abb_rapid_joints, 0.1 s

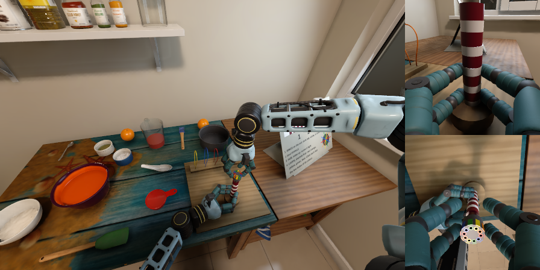R joints 119 52 -124 114 102 -73 151, 433 -211 944, 0 1 -100, -11 -99 -1, 24, tips 19 -20 131, 19 20 131, -19 21 131, -19 -21 131. L joints 4 -5 -39 75 102 -33 -15, 411 -205 820, 32 -95 -1, -95 -32 0, 14, tips 18 14 129, 19 -16 131, -19 -15 131, -19 15 130. Torso joints 679. Base. Camera 135 -20 1388, 74 -17 -65, -22 -97 0
T_ROB_R: MoveAbsJ [119.2,52.1,-124.1,114.4,102.3,-73.4,151.4], vmax, fine, tool0;
T_ROB_R: g_MoveTo 24.1;
T_ROB_R: Set_thumb [18.6,-20.2,131.3];
T_ROB_R: Set_index [18.6,20.1,131.0];
T_ROB_R: Set_middle [-18.6,20.6,131.1];
T_ROB_R: Set_ring [-18.6,-20.9,131.0];
T_ROB_L: MoveAbsJ [4.5,-5.0,-39.4,74.5,101.6,-32.6,-15.4], vmax, fine, tool0;
T_ROB_L: g_MoveTo 13.6;
T_ROB_L: Set_thumb [18.3,14.2,129.1];
T_ROB_L: Set_index [18.6,-15.6,130.9];
T_ROB_L: Set_middle [-18.6,-15.2,130.7];
T_ROB_L: Set_ring [-18.6,15.0,130.4];
Set_torso [678.5];
Set_base [0.0,0.0,0.0];

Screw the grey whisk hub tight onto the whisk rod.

T_ROB_R: MoveAbsJ [120.9,51.9,-126.0,114.5,102.9,-72.9,164.0], vmax, fine, tool0;
T_ROB_R: Set_thumb [18.6,-20.6,131.9];
T_ROB_R: Set_index [18.6,20.8,131.7];
T_ROB_R: Set_middle [-18.6,9.3,127.5];
T_ROB_R: Set_ring [-18.6,-9.8,127.7];
T_ROB_L: MoveAbsJ [4.5,-5.0,-39.4,74.2,101.6,-32.7,-15.6], vmax, fine, tool0;
T_ROB_L: g_MoveTo 0.5;
T_ROB_L: Set_thumb [18.3,-21.4,104.5];
T_ROB_L: Set_index [18.6,35.7,74.5];
T_ROB_L: Set_middle [-18.6,35.5,76.5];
T_ROB_L: Set_ring [-18.6,-35.7,77.6];
Set_base [0.0,-0.1,0.0];
